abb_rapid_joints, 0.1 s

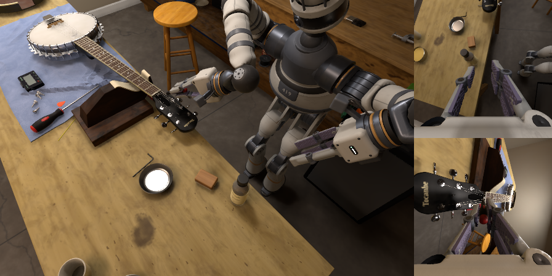R joints 154 -7 53 74 -83 -105 -146, 497 -131 147, 37 -77 -52, 16 -49 85, 13. L joints 157 55 75 75 -47 -94 129, 443 265 222, 25 -50 -83, -96 -21 -17, 35. Torso joints 399. Camera 780 349 670, -37 -45 -81, -77 63 0
T_ROB_R: MoveAbsJ [153.5,-6.8,52.8,73.9,-82.8,-105.3,-145.6], vmax, fine, tool0;
T_ROB_R: g_MoveTo 12.7;
T_ROB_L: MoveAbsJ [157.0,54.5,74.8,74.8,-47.4,-93.5,128.5], vmax, fine, tool0;
T_ROB_L: g_MoveTo 34.7;
Set_torso [398.7];

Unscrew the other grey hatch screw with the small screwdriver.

T_ROB_R: MoveAbsJ [153.6,-6.8,52.8,74.0,-82.8,-105.3,-145.7], vmax, fine, tool0;
T_ROB_R: g_MoveTo 0.0;
